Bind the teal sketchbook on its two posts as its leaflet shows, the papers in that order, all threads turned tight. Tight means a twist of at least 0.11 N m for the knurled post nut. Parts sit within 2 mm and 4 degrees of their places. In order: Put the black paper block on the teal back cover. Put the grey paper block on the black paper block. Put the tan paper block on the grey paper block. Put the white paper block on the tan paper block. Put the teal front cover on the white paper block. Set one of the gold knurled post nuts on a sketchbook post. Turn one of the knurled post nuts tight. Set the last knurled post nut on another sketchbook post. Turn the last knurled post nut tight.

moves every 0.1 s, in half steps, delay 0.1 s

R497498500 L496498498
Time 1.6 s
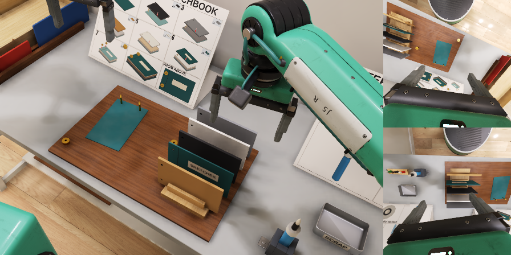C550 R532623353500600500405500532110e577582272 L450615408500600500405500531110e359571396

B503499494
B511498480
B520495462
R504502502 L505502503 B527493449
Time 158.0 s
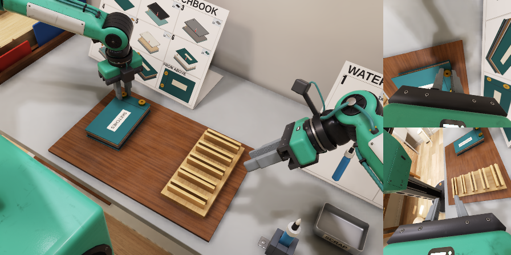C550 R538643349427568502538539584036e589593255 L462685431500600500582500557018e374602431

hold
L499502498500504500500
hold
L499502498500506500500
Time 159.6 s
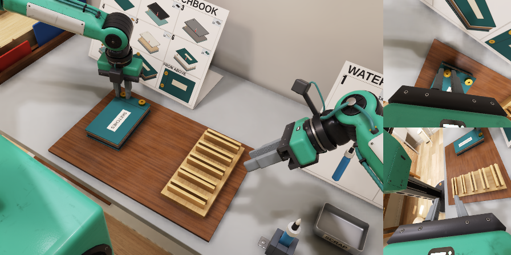C550 R538643349427568502538539584036e589593255 L462685431500600500598500478018e374601431

hold
L499502498500536500500
L499502498500564500500e506502500
L499502498500550500500
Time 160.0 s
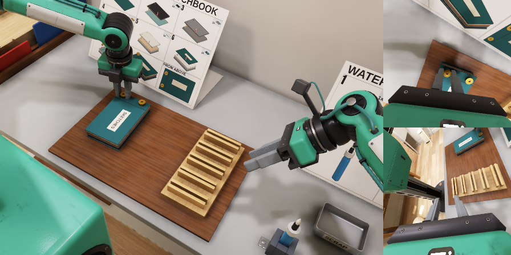C550 R538643349427568502538539584036e589593255 L462685431500600500595500468018e374602431

hold
hold
hold
L499502498500536500500
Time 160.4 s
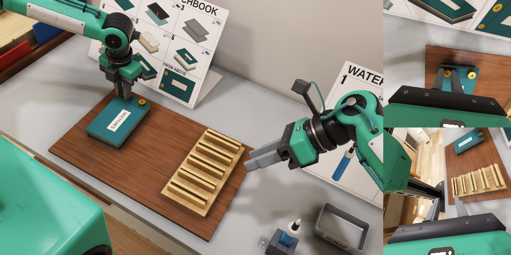C550 R538643349427568502538539584036e589593255 L462685431500600500585500448018e374601431

L499502498500566500500
L499502498499550498500
L499502498499520498500e506498500
L499502498500504500500
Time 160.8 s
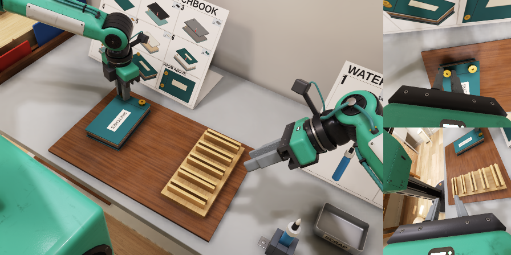C550 R538643349427568502538539584036e589593255 L462685431500600500566500425018e373602431

hold
L499502498500506500500
L499502498500534500500
L499502498500560500500
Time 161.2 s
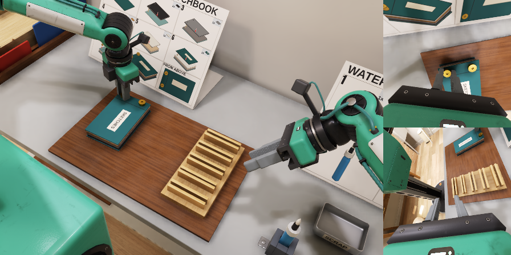C550 R538643349427568502538539584036e589593255 L462685431500600500563500423018e374601431

L499502498500548500500
hold
L499500498500504500500
hold
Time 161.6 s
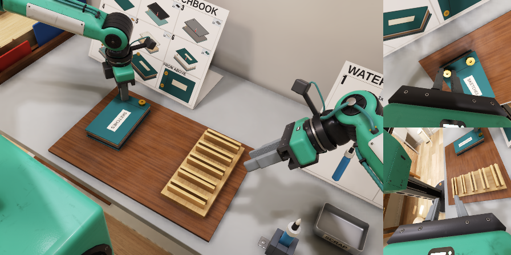C550 R538643349427568502538539584036e589593255 L462685431500600500538500408018e373602431

hold
L499500498500500500510
L499500498500500500508
hold
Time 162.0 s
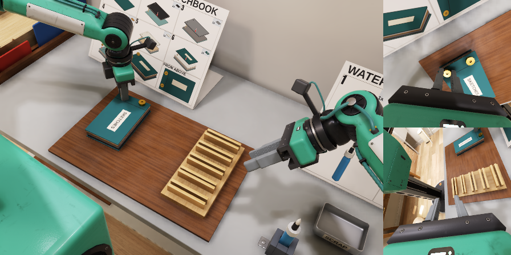C550 R538643349427568502538539584036e589593255 L462685431500600500538500407019e373602431

hold
L499498498500494500500
L497498500500462500500e503496500
L497498500500426500500
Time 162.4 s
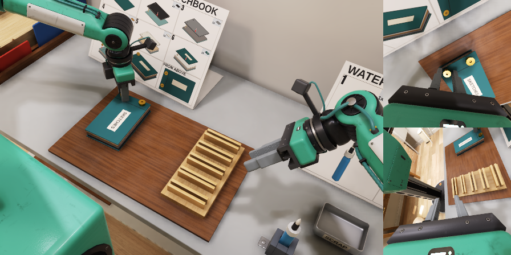C550 R538643349427568502538539584036e589593255 L462685431500600500539500408026e374602431

L499498498500410500500
L499500498500406500500e506498500
L499498498502406499500
L499496498502406499500
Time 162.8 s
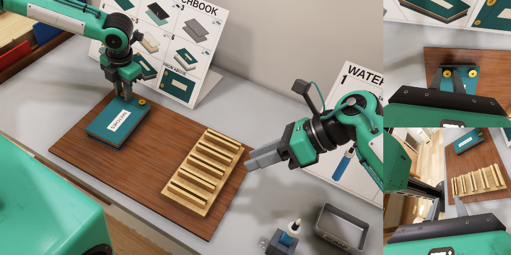C550 R538643349427568502538539584036e589593255 L462685431500600500585500447026e374602431

L497498500500406500500e506500500
L497500500500406500500
L499498498500406500500
L499498498500406500500e506498500
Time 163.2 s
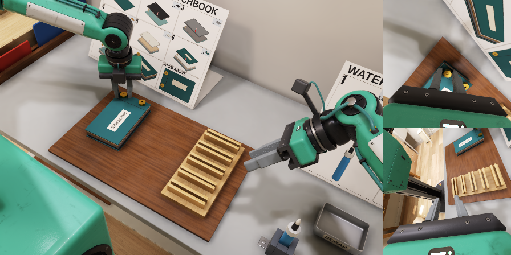C550 R538643349427568502538539584036e589593255 L462685431500600500599500514026e374601431

L499498498500406500500
L499498498500412500500
L499498498500444500500
hold
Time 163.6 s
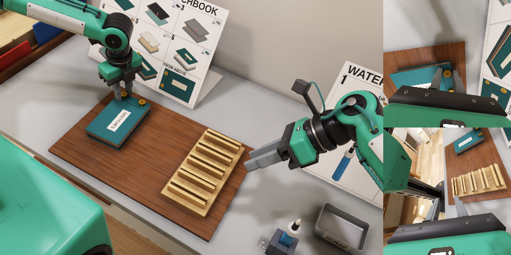C550 R538643349427568502538539584036e589593255 L462685431500600500568500573026e374601431

hold
hold
L499498498500500500474
hold
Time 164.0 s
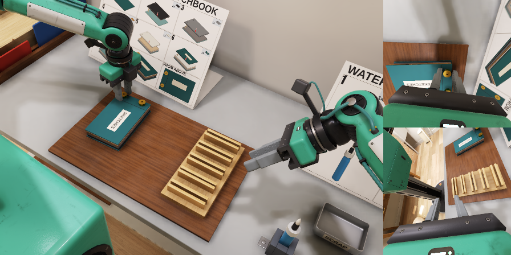C550 R538643349427568502538539584036e589593255 L462685431500600500561500579026e374601431

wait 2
L497500500
L497502500
L497502500500520500500
L497502500500552500500e506500500
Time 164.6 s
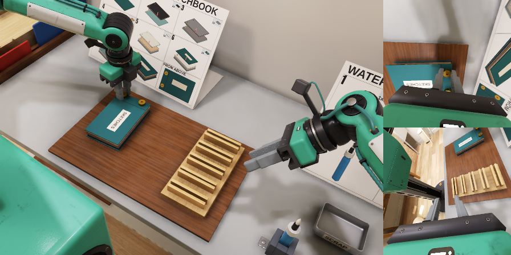C550 R538643349427568502538539584036e589593255 L462685431500600500562500578019e374601431

L499502498500558500500
L499502498500534500500
hold
hold
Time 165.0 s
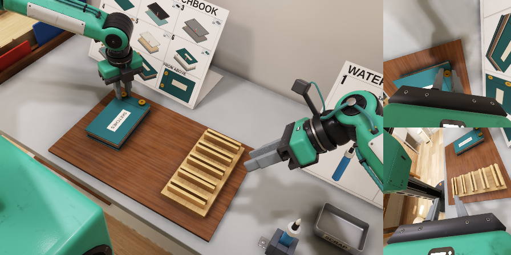C550 R538643349427568502538539584036e589593255 L462685431500600500583500556019e374601431

L497502500500534500500
L497502500500564500500e503502500
L497502500500550500500
hold
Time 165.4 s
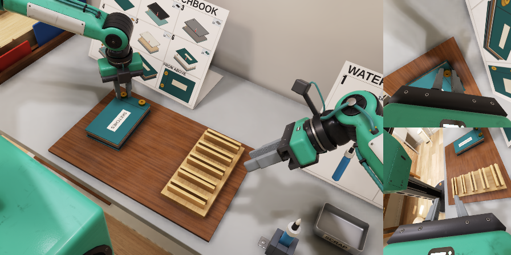C550 R538643349427568502538539584036e589593255 L462685431500600500595500532019e374601431

hold
hold
L499502498500536500500
L499502498500564500500
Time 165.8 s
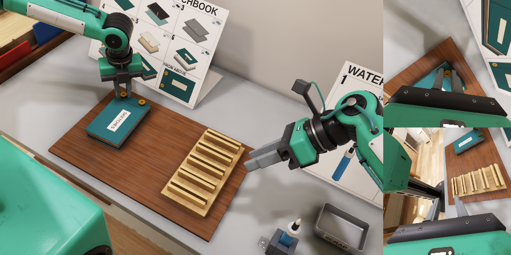C550 R538643349427568502538539584036e589594255 L462685431500600500597500526019e374601431

L499502498500548500500e506498500
L497502500500520500500
hold
hold
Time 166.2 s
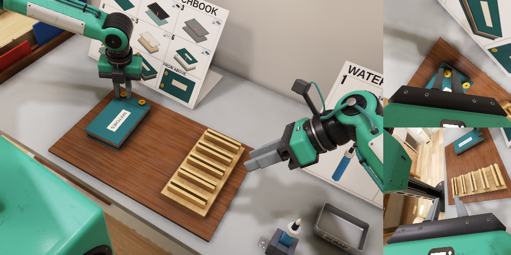C550 R538643349427568502538539584036e589594255 L462685431500600500600500497019e374601431

L499502498500536500500
L499502498500564500500
L499502498500550500500
hold
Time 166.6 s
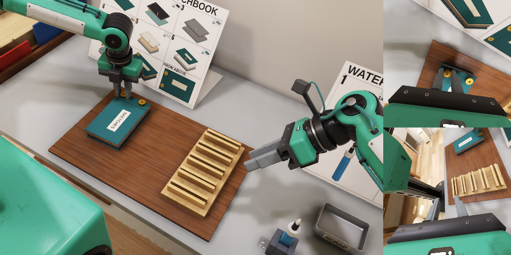C550 R538643349427568502538539584036e589594255 L462685431500600500595500470019e374602431

L497502500500504500500
hold
hold
L499502498500534500500e508498501
L499502498500564500500
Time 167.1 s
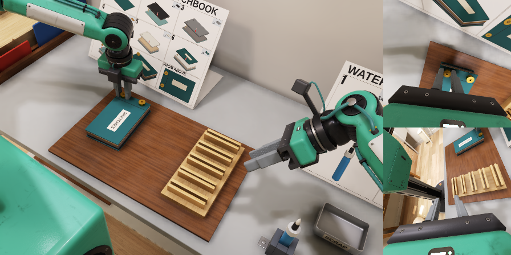C550 R538643349427568502538539584036e589594255 L462685431500600500594500466019e374602431

L499502498500550500500
hold
hold
hold
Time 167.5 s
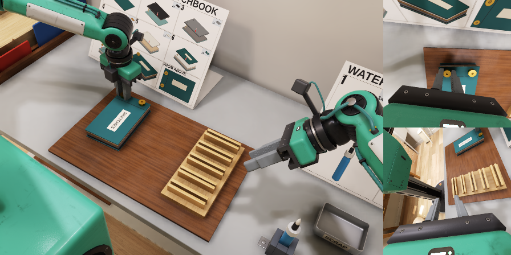C550 R538643349427568502538539584036e589593255 L462685431500600500579500439019e374602431

L497502500500536500500
L497502500500564500500e506500500
L499502498500550500500
hold
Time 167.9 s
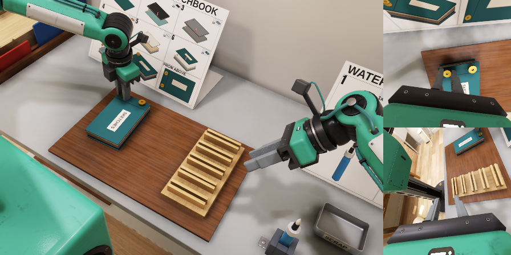C550 R538643349427568502538539584036e589593255 L462685431500600500564500423019e374601431

hold
L499502498500502500500
hold
hold
L497502500500524500500
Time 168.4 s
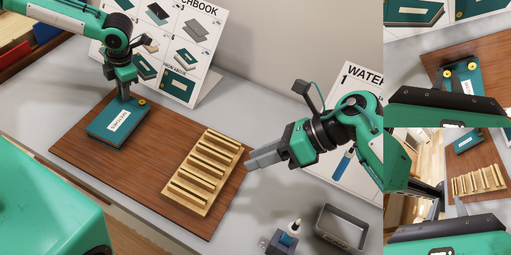C550 R538643349427568502538539584036e589593255 L462685431500600500557500418019e374601431

L497502500500544500500
L497502500500534500500
hold
hold
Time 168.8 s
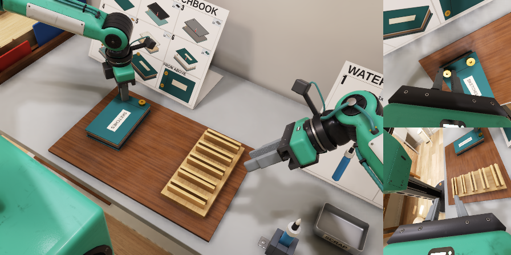C550 R538643349427568502538539584036e589593255 L462685431500600500539500408019e373602431

L499502498500524500500
L499502498500544500500
L499502498500534500500
L499502498500514500500e508496501
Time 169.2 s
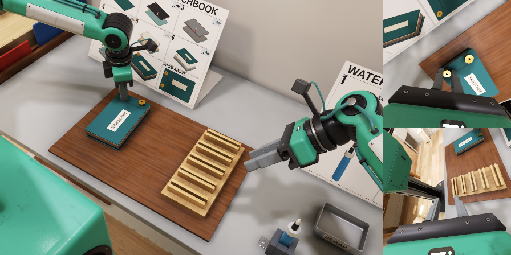C550 R538643349427568502538539584036e589593255 L462685431500600500524500403019e373602431

hold
hold
L497502500500502500510
L497502500500502500507
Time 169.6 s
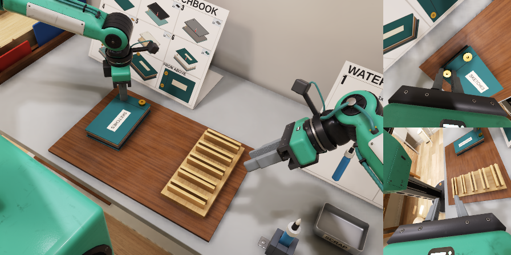C550 R538643349427568502538539584036e589593255 L462685431500600500519500402019e374601431

hold
hold
L499498498500494500500
L499498498500460500500
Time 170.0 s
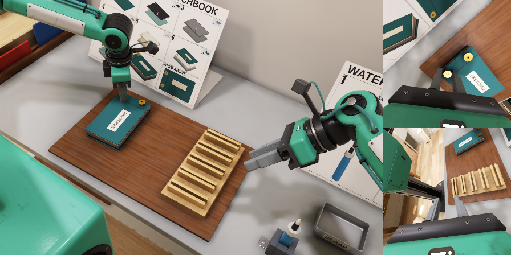C550 R538643349427568502538539584036e589593255 L462685431500600500518500402026e374601431

L499498498500426500500
L499498498500410500500e506498500
L499498498500406500500
L499498498500406500500
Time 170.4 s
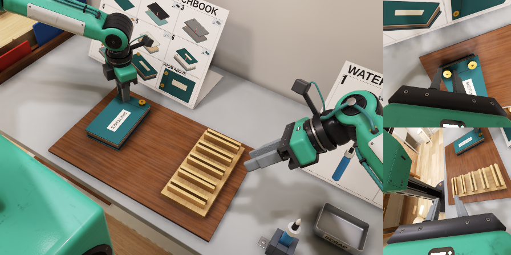C550 R538643349427568502538539584036e589593255 L462685431500600500559500419026e374602431

L499498498500406500500
L497498500500406500500e506496500
L497498500500406500500
L499498498500404500500
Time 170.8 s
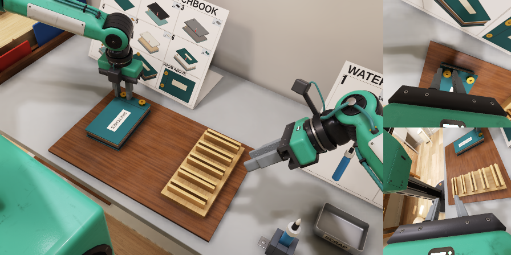C550 R538643349427568502538539584036e589593255 L462685431500600499597500476026e374602431

L499498498500406500500
L499498498500406500500e506496500
L499498498500412500500
L499498498500444500500
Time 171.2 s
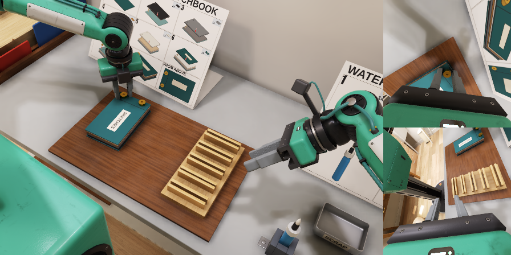C550 R538643349427568502538539584036e589593255 L462685431500600499590500544026e374601431

hold
hold
hold
L499498498500500500474
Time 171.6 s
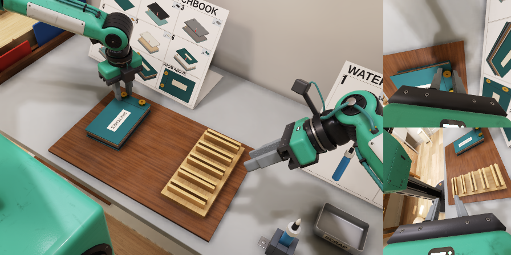C550 R538643349427568502538539584036e589593255 L462685431500600499576500565026e374601431

hold
hold
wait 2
L499502498
L499502498500508500500
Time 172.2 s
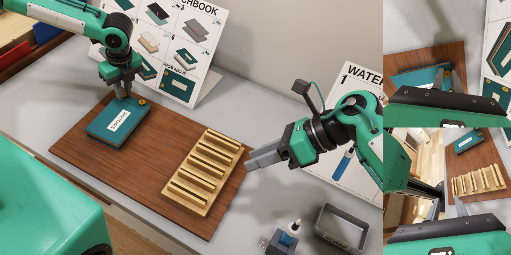C550 R538643349427568502538539584036e589593255 L462685431500600499576500565019e374601431

L499502498502524499500
L499502498500526500500
L497502500500516500500
hold
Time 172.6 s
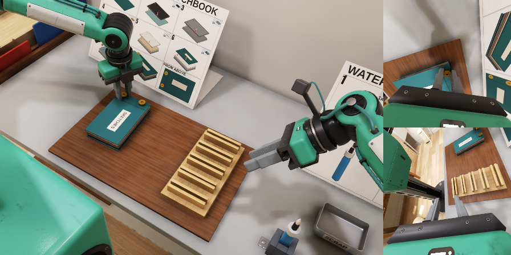C550 R538643349427568502538539584036e589593255 L462685431500600499584500554019e374602431

hold
L497502500501518502500
L497502500501536502500
L499502498500528500500e506498500
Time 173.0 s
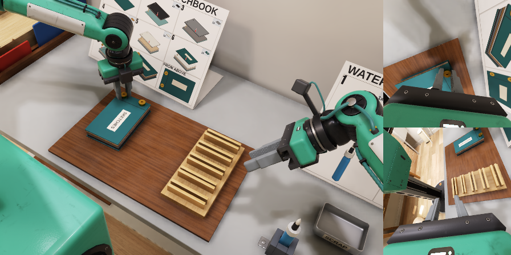C550 R538643349427568502538539584036e589593255 L462685431500600500589500546018e374602431

hold
hold
hold
L499502498500514500500
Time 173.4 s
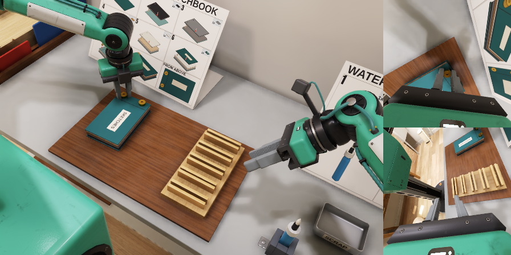C550 R538643349427568502538539584036e589593255 L462685431500600500592500539018e374601431

L499502498500522500500
L497502500500518500500
hold
hold
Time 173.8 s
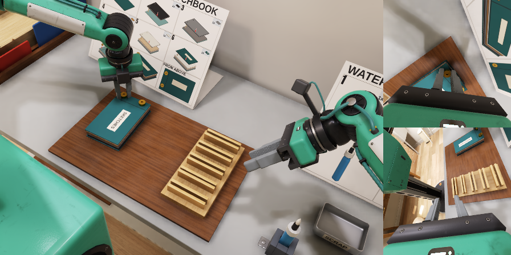C550 R538643349427568502538539584036e589593255 L462685431500600500596500529018e374601431

L497502500500512500500
L497502500500522500500
L497502500500518500500
hold
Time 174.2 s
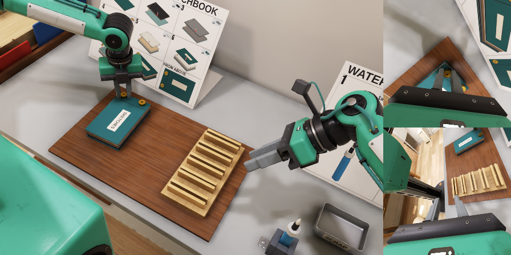C550 R538643349427568502538539584036e589593255 L462685431500600500598500520018e374602431

hold
L499502498500502500522
hold
hold
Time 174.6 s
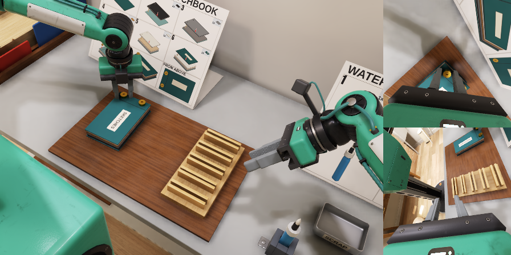C550 R538643349427568502538539584036e589593255 L462685431500600500598500519038e374602431

hold
L496496498
L496486498
L499474498
L499450498e497474497
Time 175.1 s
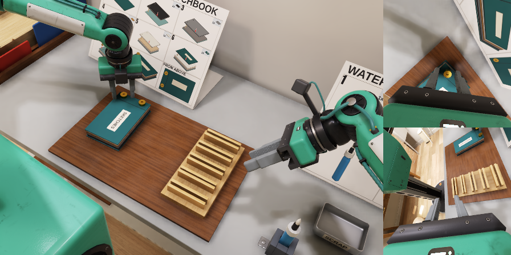C550 R538643349427568502538539584036e589593255 L462685431500600500598500518040e373602431

L499430498
L499420498
L499424498
L499442498
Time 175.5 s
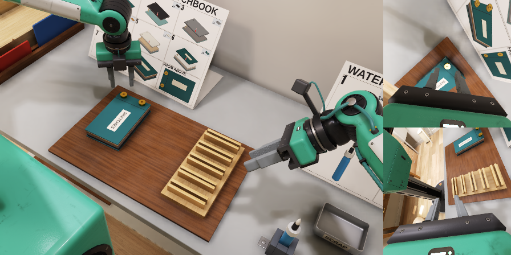C550 R538643349427568502538539584036e589593255 L462672431500600500598500518040e371596430

L499462498
hold
L497494500
hold
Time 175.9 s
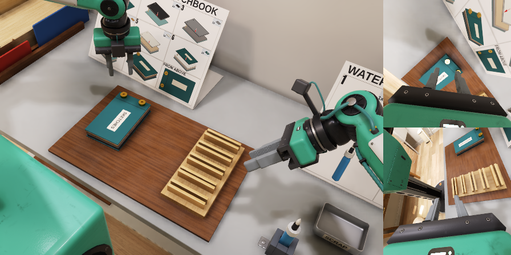C550 R538643349427568502538539584036e589593255 L462663431500600500598500518040e371592429

L499498498
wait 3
L500500497
hold
hold
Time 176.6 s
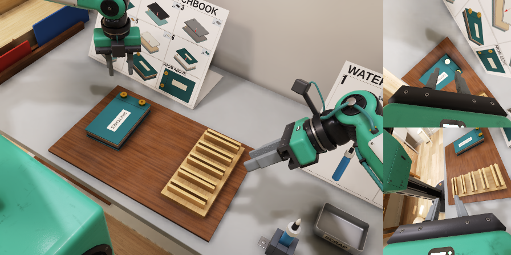C550 R538643349427568502538539584036e589593255 L462663431500600500598500518040e371592429

hold
hold
hold
hold
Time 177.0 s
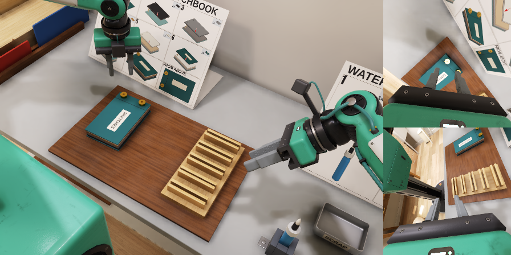C550 R538643349427568502538539584036e589593255 L462663431500600500598500518040e371592429

hold
hold
hold
